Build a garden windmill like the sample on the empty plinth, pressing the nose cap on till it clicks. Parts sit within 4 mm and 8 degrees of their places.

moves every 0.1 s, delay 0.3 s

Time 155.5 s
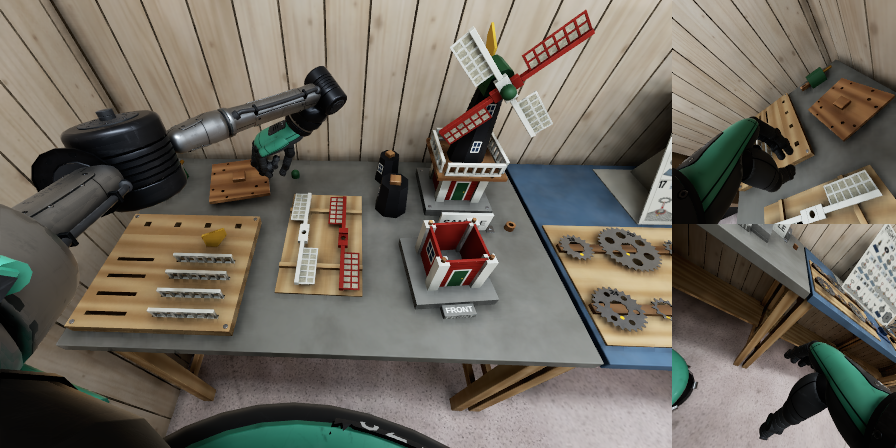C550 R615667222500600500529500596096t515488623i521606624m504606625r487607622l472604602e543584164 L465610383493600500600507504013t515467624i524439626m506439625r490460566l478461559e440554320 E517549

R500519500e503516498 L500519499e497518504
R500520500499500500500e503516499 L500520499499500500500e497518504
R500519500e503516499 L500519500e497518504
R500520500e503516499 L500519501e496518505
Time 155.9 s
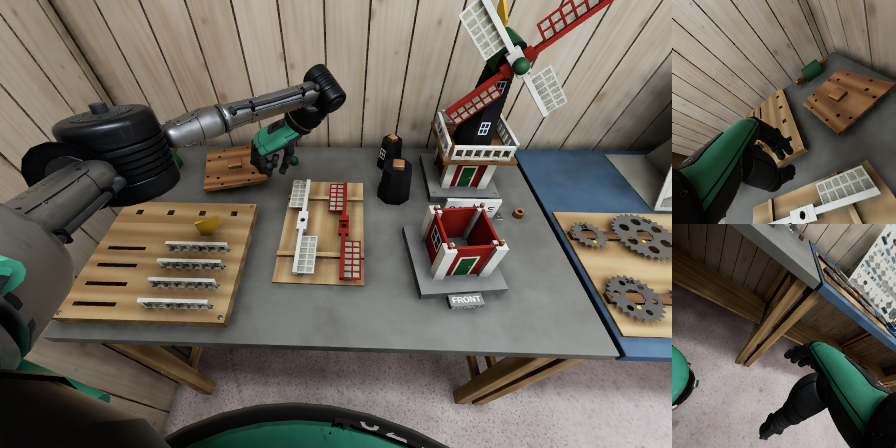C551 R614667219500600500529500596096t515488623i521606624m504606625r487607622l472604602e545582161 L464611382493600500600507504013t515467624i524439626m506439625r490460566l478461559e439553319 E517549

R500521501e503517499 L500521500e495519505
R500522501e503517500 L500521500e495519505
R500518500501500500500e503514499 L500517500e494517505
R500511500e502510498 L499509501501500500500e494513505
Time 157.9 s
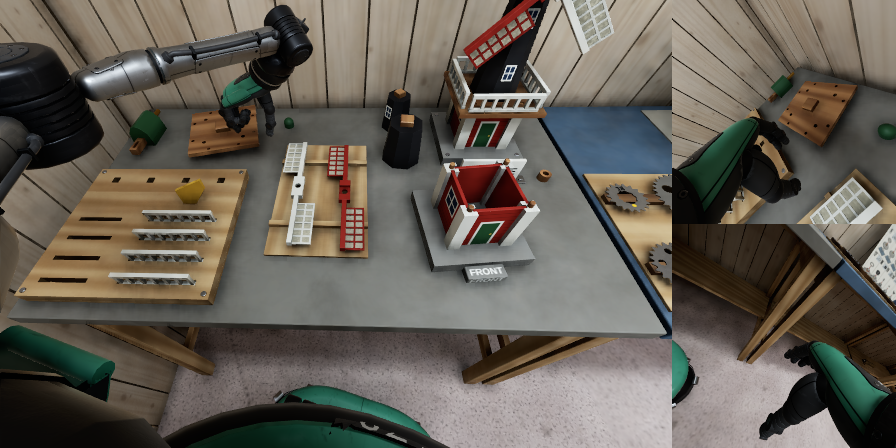C555 R612663214500600500529500596096t515488623i521606624m504606625r487607622l472604602e546574154 L452597386495600500596505471054t515488624i524418626m506419625r490460566l478461559e423541315 E517549

L482502517500519499500
L482503517500519499500
L482503517500519499500
L482504517500519499500
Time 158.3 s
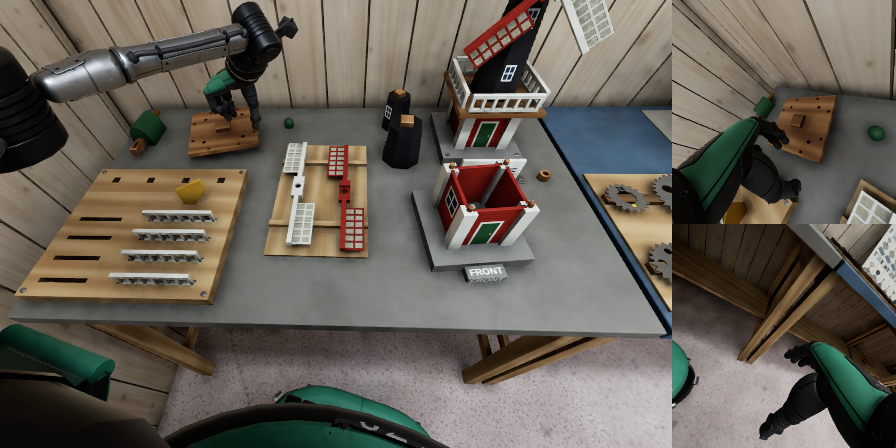C555 R612663214500600500529500596096t515488623i521606624m504606625r487607622l472604602e546574154 L446597393496600501585504448055t515488624i524418626m506418625r490460566l478461559e415539313 E517549

L482505517500519498500
L482507517500519498500
L483508517500519499500e494499496
L483509517500519499500
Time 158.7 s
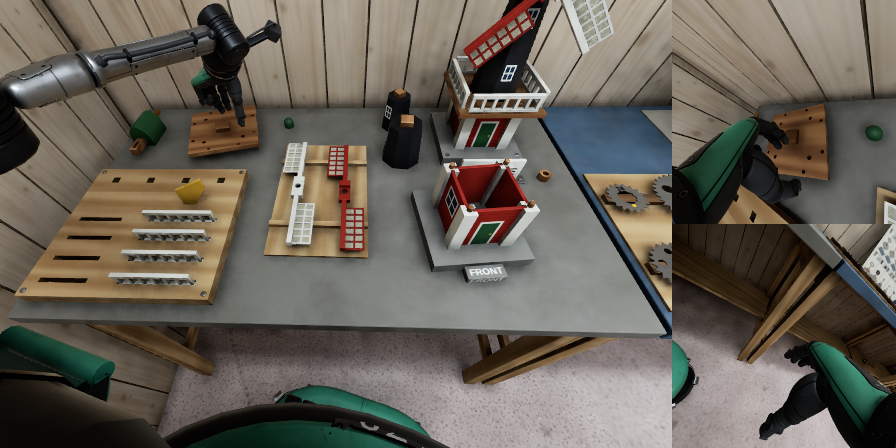C555 R612663214500600500529500596096t515488623i521606624m504606625r487607622l472604602e546574154 L438598400497600501567502426055t515488624i524418626m506418625r490460566l478461559e409540309 E517549

L483511517500519498500
L483518516500517498500
L484522516500514499500
L489523511500509499500
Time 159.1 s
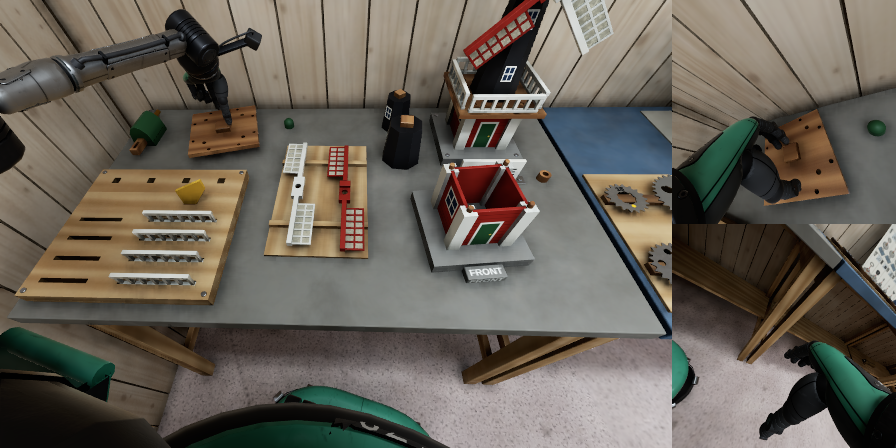C555 R612663214500600500529500596096t515488623i521606624m504606625r487607622l472604602e546575154 L431601408499600501544501410055t515488624i524418626m506418625r490460566l478461559e407540308 E517549

L495521505
L499513501
hold
L500500500
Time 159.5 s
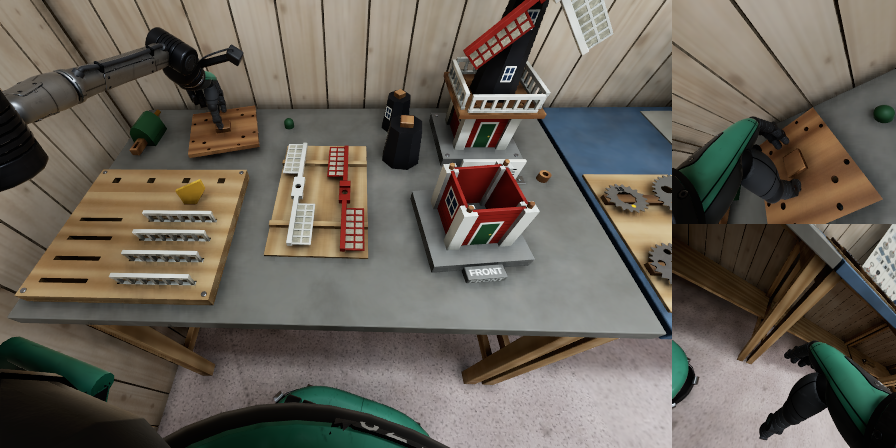C555 R612663214500600500529500596096t515488623i521606624m504606625r487607622l472604602e546575154 L423609415500600500521500402055t515488624i524418626m506418625r490460566l478461559e410544309 E517549

hold
L499501500t500497500i500503500m500503500
L500504500t500495500i500502500m500502500
L500506500501500501500t501486498i499506499m500506499r500500498l501500498
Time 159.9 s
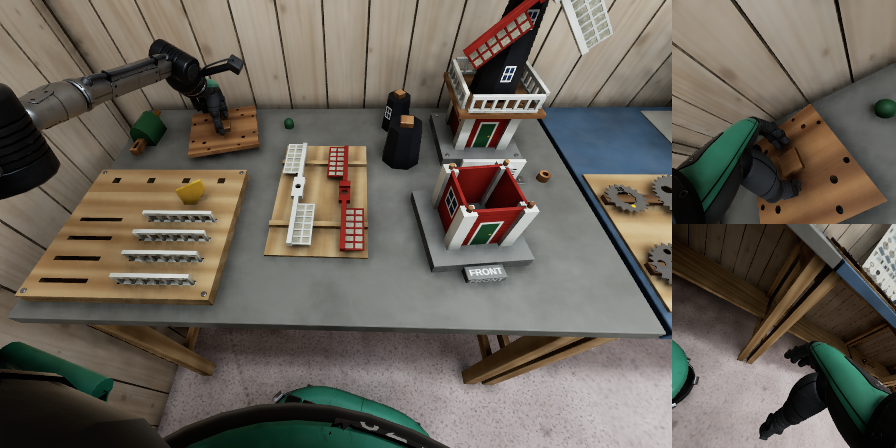C555 R612663214500600500529500596096t515488623i521606624m504606625r487607622l472604602e546575154 L423613415501600501521500402055t515488624i524418626m506418625r490460566l478461559e411546310 E517549

Lt500497500i500502500m500502500r500501500l501500500
L500502500500500500500t500502500r500500501
Lt499506501i500499500r500500501l500500501
Lt500499500i500503500m500502500
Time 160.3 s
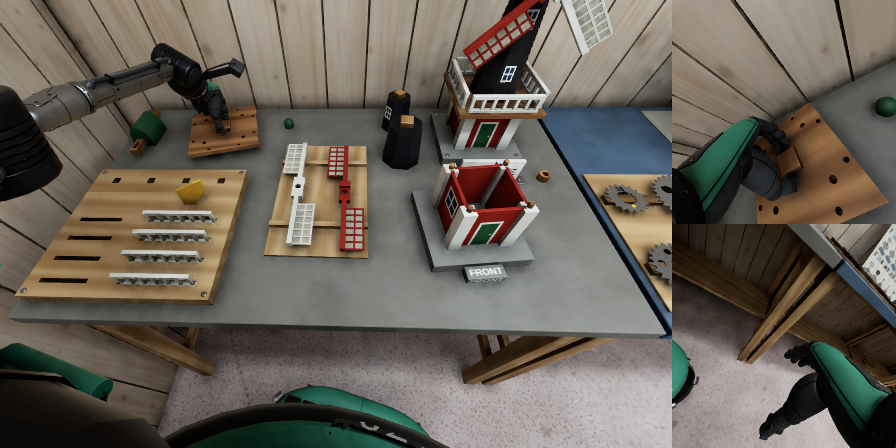C555 R612663214500600500529500596096t515488623i521606624m504606625r487607622l472604602e546575154 L423614415500600501521501402042t515479624i523423625m506423625r490460565l479461559e411546309 E517549

Lt500496500i500505500m500505500
Lt500495500
Lt500496500i500505500m500505500
Lt500496500i500506500m500505500
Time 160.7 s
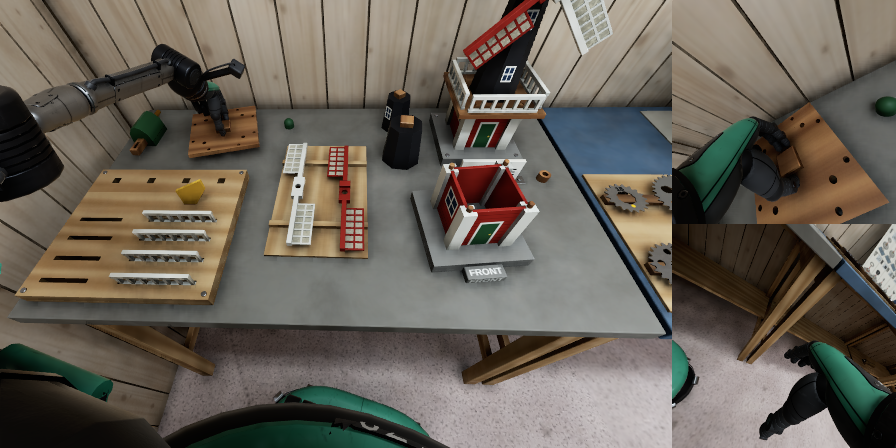C555 R612663214500600500529500596096t515488623i521606624m504606625r487607622l472604602e546575154 L423614415500600501521501402046t515483624i524423625m506423625r490460566l479461559e411546310 E517549

Lt500496500i500506500m500505500
Lt500496500i500506500m500501500
Lt500495499i500504499m500502499
L500501499t501484496i499508497m500507497r500500498l500500498
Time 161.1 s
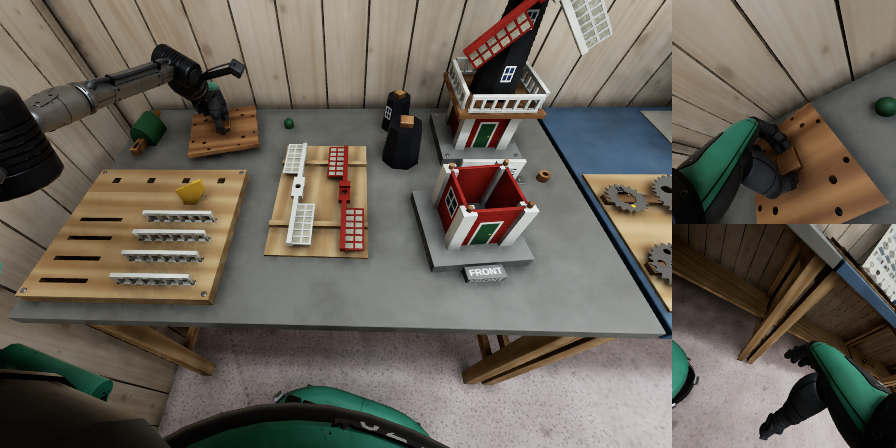C555 R612663214500600500529500596096t515488623i521606624m504606625r487607622l472604602e546575154 L423614415500600501521501402034t515479624i524429626m506429625r490460566l479461559e411546310 E517549

Lt502474492i498513496m499512495r500500497
L500499499t503472491i498515496m499514495r500500497l501500497
L502492498m499514495r500500497
L507483496500501500500r500500497l501499498
L518475490500505500500i498515496r500500497l500500498
L530473484500509500500r500500497l500500498
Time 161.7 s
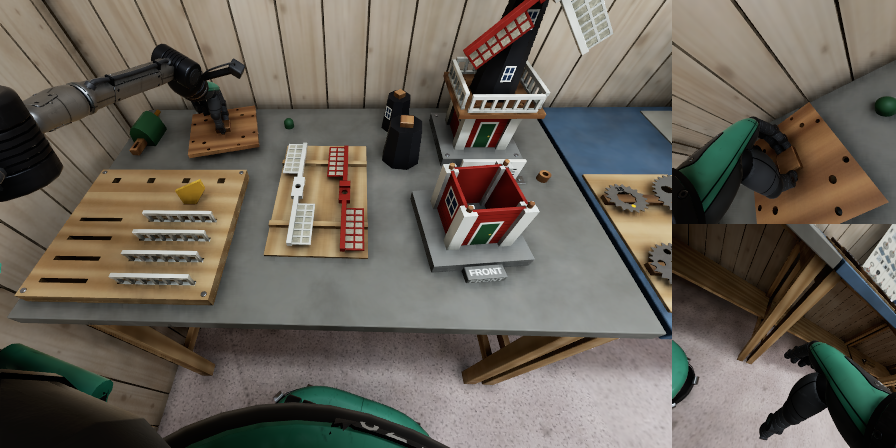C555 R612663214500600500529500596096t515488623i521606624m504606625r487607622l472604602e546575154 L423614415500600501521501402030t515476624i524431625m506430625r490460563l479461557e411546309 E517549

L539474478500513500500e483487490
L545476475500516500500r500499497l500499498e486488492
L547479473500518500500e489491493
L548481473499519499500e493494495
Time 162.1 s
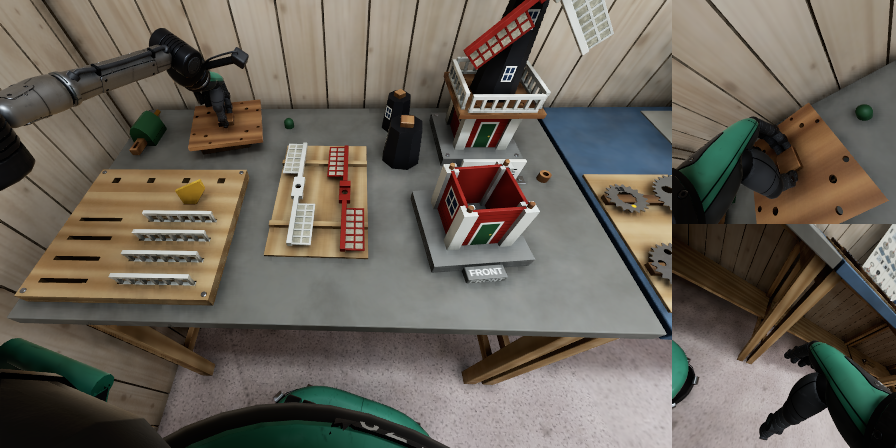C555 R612663214500600500529500596096t515488623i521606624m504606625r487607622l472604602e546575154 L430606411500600501515501401030t515476624i523431625m506431625r490460560l479461555e406543307 E517549

L548482472499519499500i499515496r499499499l500499498e497495499
L549483472499519500500e500495501
L549484472500519500500
L550484473500519499500t502473491r500499499
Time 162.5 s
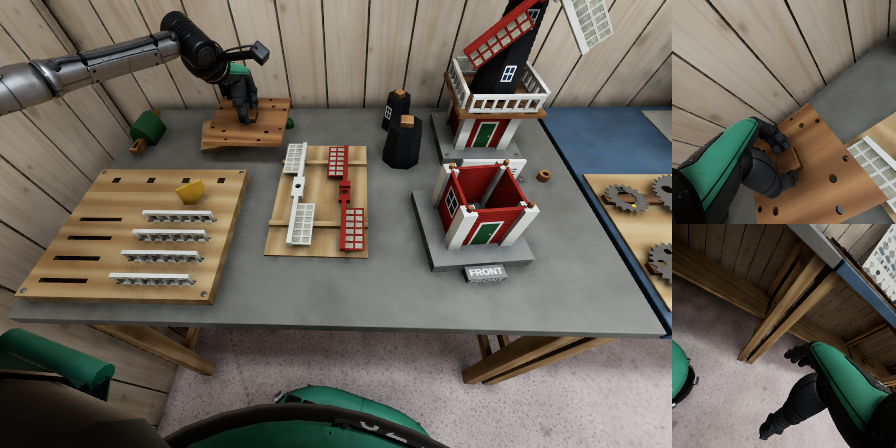C555 R612663214500600500529500596096t515488623i521606624m504606625r487607622l472604602e546575154 L447598402500600502493502400030t515476624i523431625m506431625r490459558l479460553e401539304 E517549

L549485472499519499500
L549486472499519500500
L549486472500519500500e512496509
L550487472500519500500e514495510
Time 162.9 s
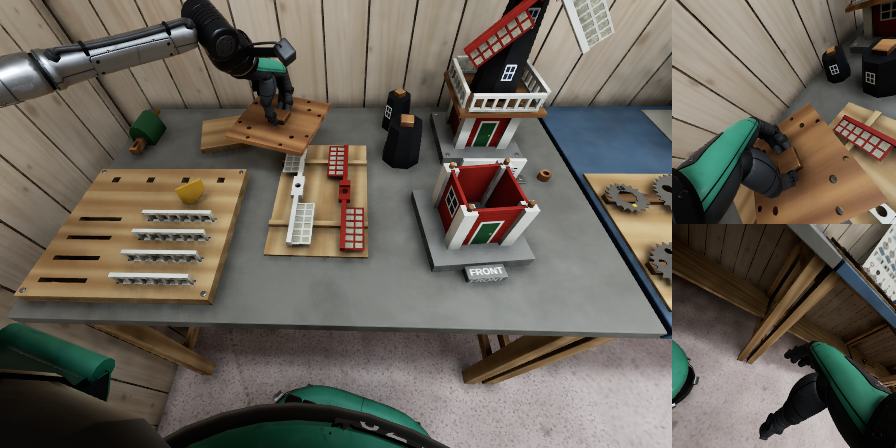C555 R612663214500600500529500596096t515488623i521606624m504606625r487607622l472604602e546574154 L470591388500600502464502407030t515476624i524431625m506431625r490458557l478459551e401537304 E517549

L549487472500518500500e517496511
L549488472499518500500e520498512
L549488472499519499500e523498513
L549490472500519499500e525499513
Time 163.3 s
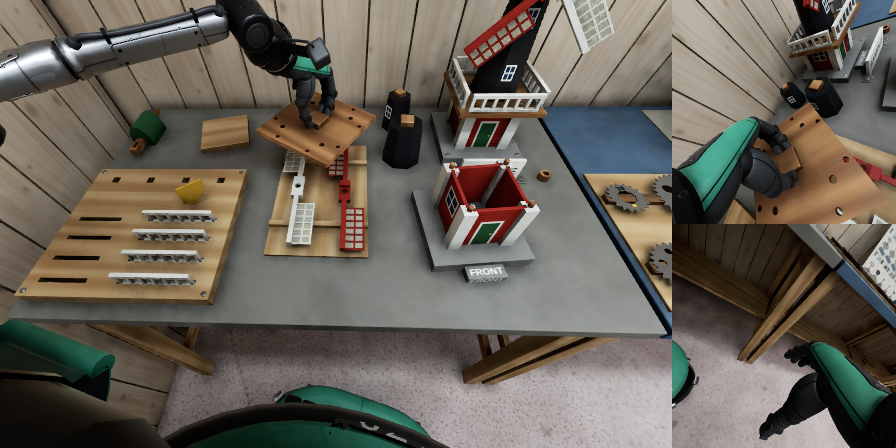C555 R612663214500600500529500596096t515488623i521606624m504606625r487607622l472604602e546574154 L490585377500600502439501421030t515476624i524431625m506431625r490458556l478459551e406536308 E517549

L549490473500518499500e528499513
L549490472500518500500e532499513
L549491472500518500500e534499512
L549492471500519500500e535499510
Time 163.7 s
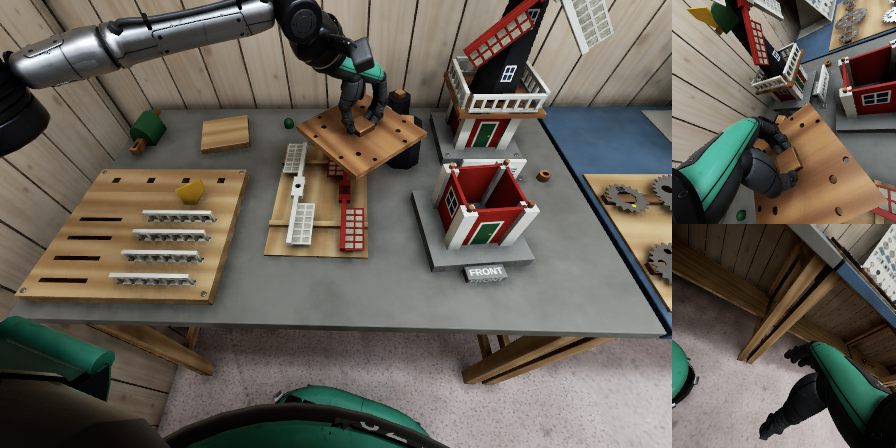C555 R612663214500600500529500596096t515488623i521606624m504606625r487607622l472604602e546575154 L511581365500600501420501440030t515476624i524431625m506431625r490458556l478459551e416535313 E517549

L549493472500519499500e539500509
L549494472500518499500e541501507
L549498472500517500500e542502504
L547500473500516500500e543502502
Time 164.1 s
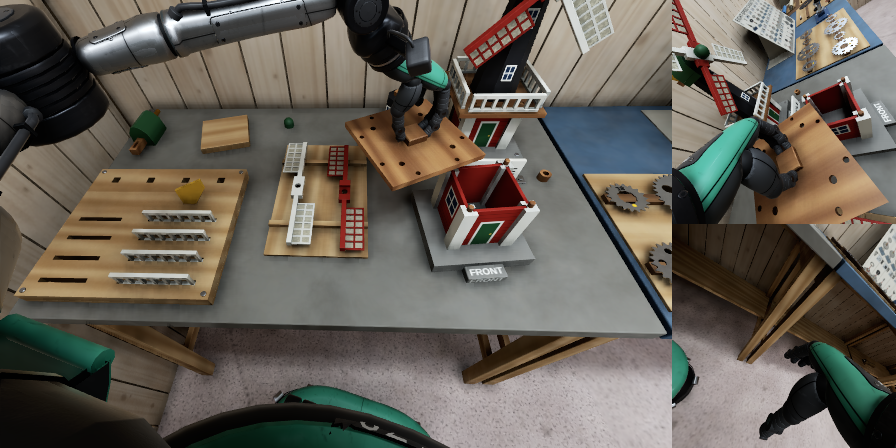C555 R612663214500600500529500596096t515488623i521606624m504606625r487607622l472604602e546574154 L532578353500600501407500463030t515476624i524431625m506431625r490458556l478459551e430535318 E517549

L538505478500511499500e534504500
L527511484500506499500e524505499
L514514492
L505514496
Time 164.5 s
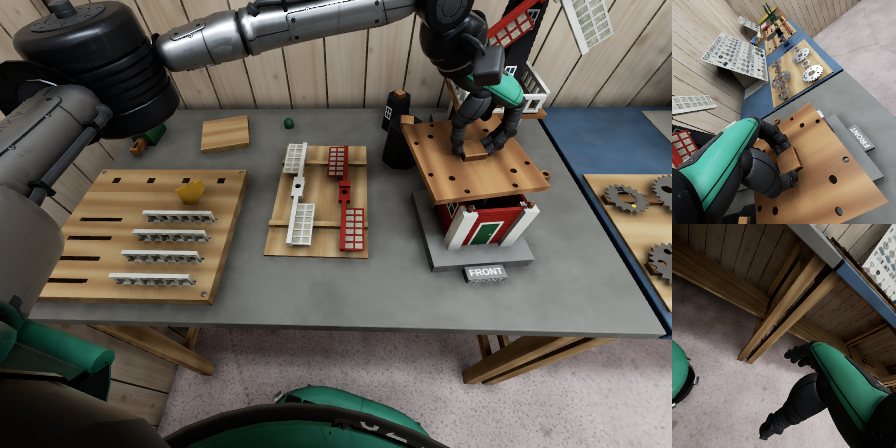C555 R612663214500600500529500596096t515488623i521606624m504606625r487607622l472604602e546575154 L551577343500600501401500485030t515476624i524431625m506431625r490458556l478459551e448535320 E517549

L500509499
L500503500
hold
L500499500
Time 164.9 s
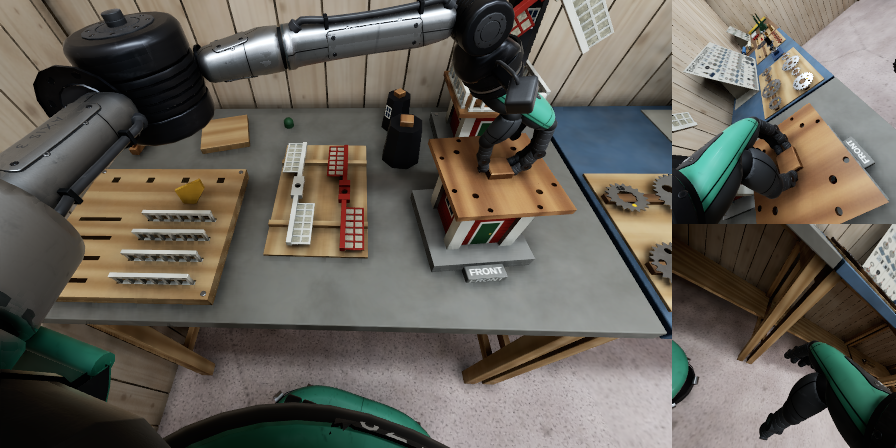C555 R612663214500600500529500596096t515488623i521606624m504606625r487607622l472604602e545574154 L561582337501600501400501494030t515476624i524431625m506431625r490458556l478459551e454538319 E517549

hold
L500500500499500500500
L500501500
L500502499
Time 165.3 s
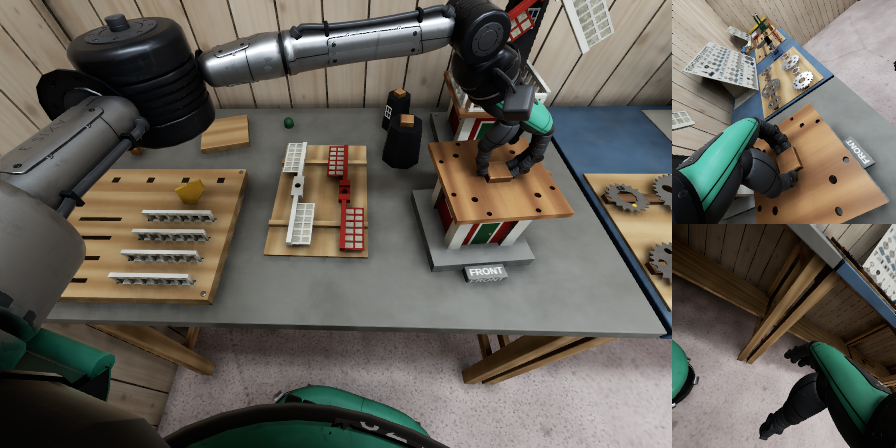C555 R612663214500600500529500596096t515488623i521606624m504606625r487607622l472604602e545574154 L561583337501600501400501494030t515476624i524431625m506431625r490458556l478459551e454538319 E517549

L500502499
L500502499
L500503500
L500504500
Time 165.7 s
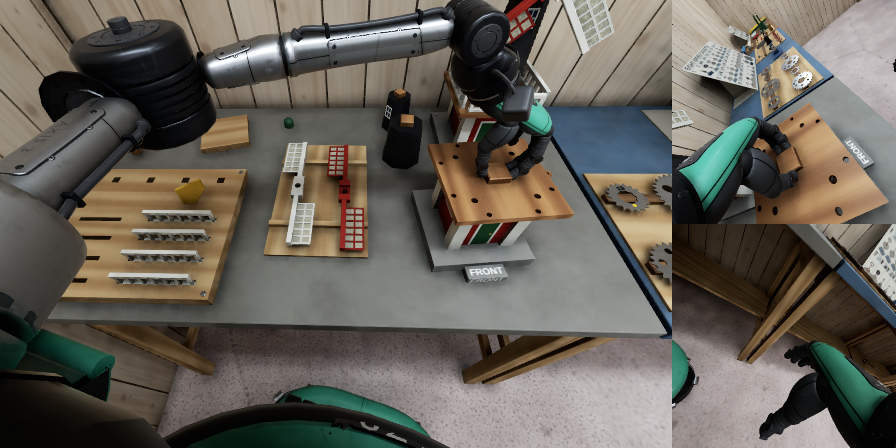C555 R612663214500600500529500596096t515488623i521606624m504606625r487607622l472604602e546574154 L561584337501600500400501494030t515476624i524431625m506431625r490458556l478459551e454539319 E517549

L500504500
L500502500
hold
hold
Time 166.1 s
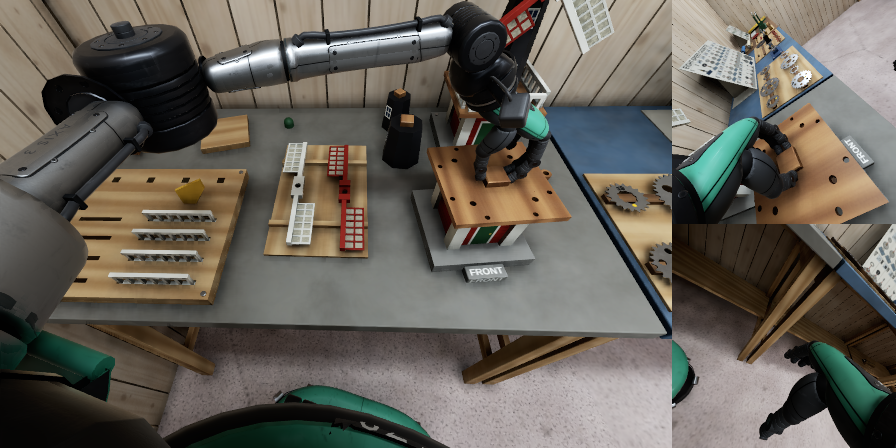C555 R612663214500600500529500596096t515488623i521606624m504606625r487607622l472604602e546574154 L561586337501600500400501493030t515476624i524431625m506431625r490458556l478459551e454539319 E517549

L500501500
L500503500t501479494i498512497m500510497r500499500
Lt500493498i499504499m500503499
Lt500501500i500499500m500499500r500501500
Lt500501500i500498500m500499500r500501500
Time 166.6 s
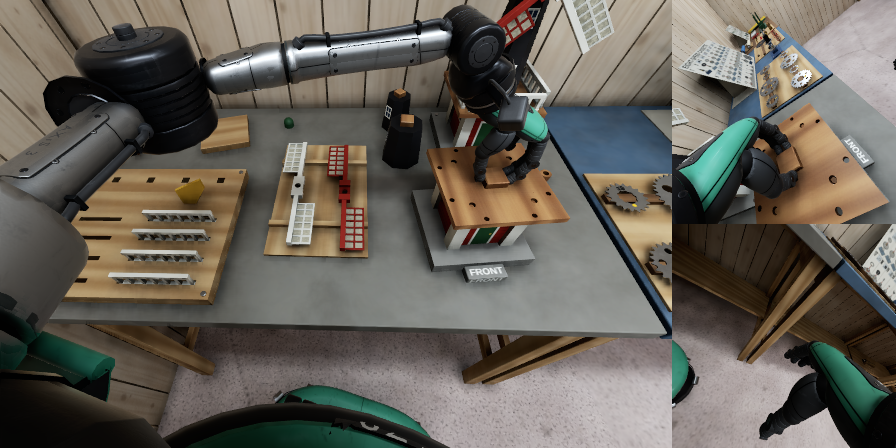C555 R612663214500600500529500596096t515488623i521606624m504606625r487607622l472604602e546574154 L561586337501600500400501493030t515476624i524431625m506431625r490458556l478459551e455540319 E517549

Lt500501500i500498500m500498500
Lt500501500i500498500m500498500
Lt500505500i500494500m500494500r500500501l500501501
Lt500508500i500491500m500493500r500502503l501502503
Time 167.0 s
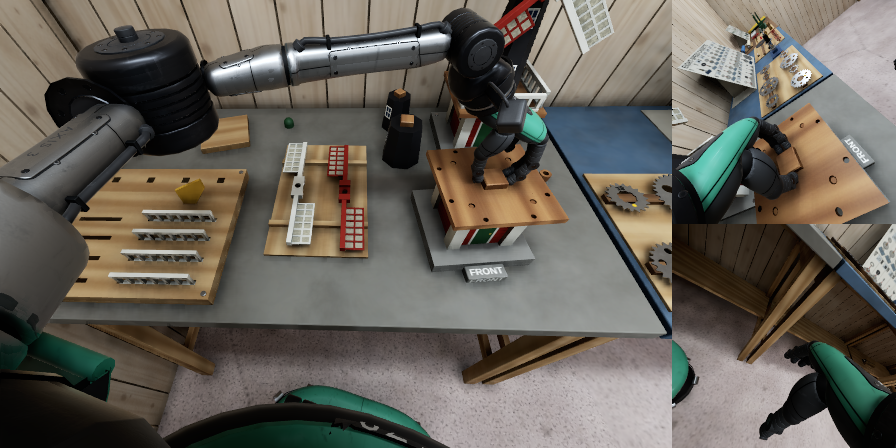C555 R612663214500600500529500596096t515488623i521606624m504606625r487607622l472604602e546574154 L561587337501600500400501493035t515479624i523429625m506429625r490458556l478459551e455540319 E517549

Li500491500m500495500r500501506l500501505
Lt500503500i500493500l500501504
L500498500t500501500i500495500m500497500r500500503
L500489500r500500502l501500502
L500478500i500501500r500500502
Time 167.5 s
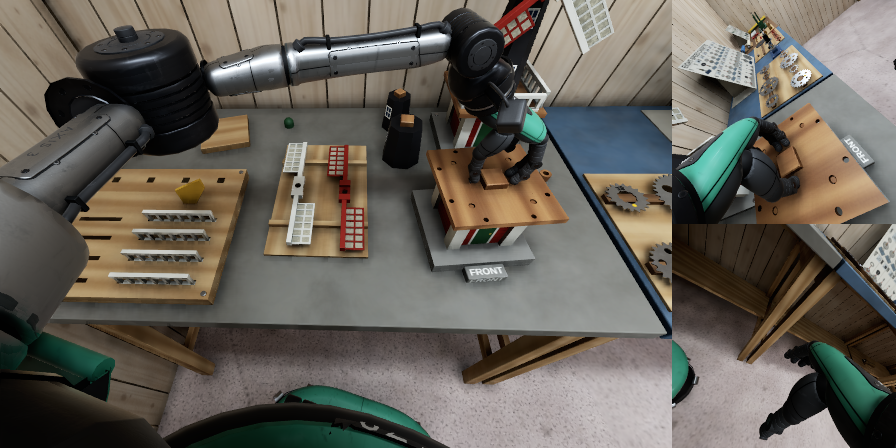C555 R612663214500600500529500596096t515488623i521606624m504606625r487607622l472604602e546574154 L561587337501600500400501493049t515485624i523421625m506422625r490460560l479460554e455540319 E517549

L500472500i500503500r500500502l501500502
L500474499r500500502l500500502
L500484499i500502500m500501500r500500502
Ll500500502
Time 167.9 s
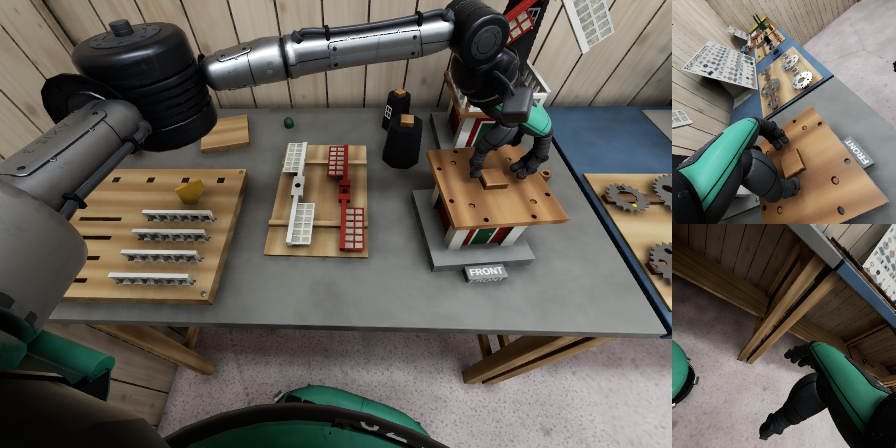C555 R612663214500600500529500596096t515488623i521606624m504606625r487607622l472604602e546574154 L561583337501600500400501493053t515486624i524417625m506420625r490460563l479461557e455538319 E517549

hold
hold
B499498502
B497493507
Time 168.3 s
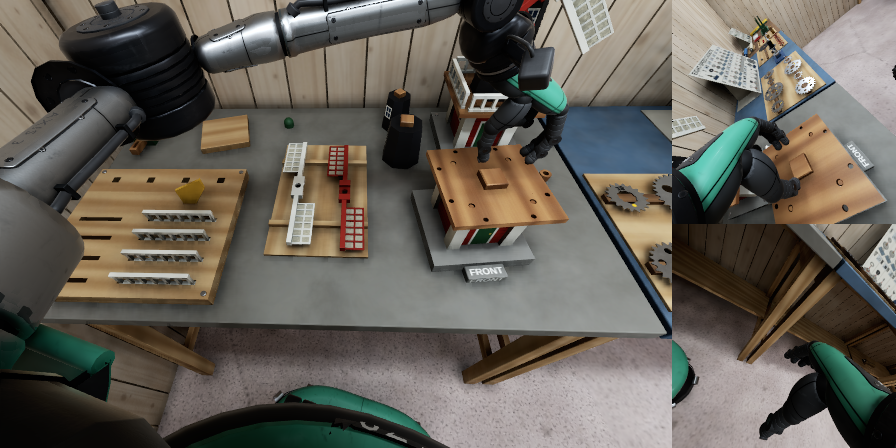C555 R612663214500600500529500596096t515488623i521606624m504606625r487607622l472604602e546574154 L561576337501600500400501493051t515486624i523420625m506420625r490460566l479461559e455536320 E517549

B494484514
B491476521
B488469527
B486464532
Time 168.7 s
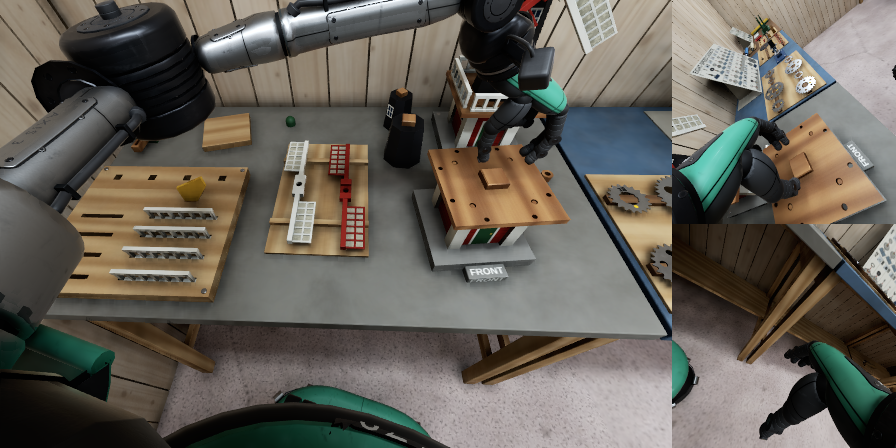C555 R613663214500600500529500596096t515488623i521606624m504606625r487607622l472604602e545574154 L561576336501600500400501493051t515486624i523420625m506420625r490460566l479461560e456536320 E517549

B485460536
B485458538
B485458538
B485460536
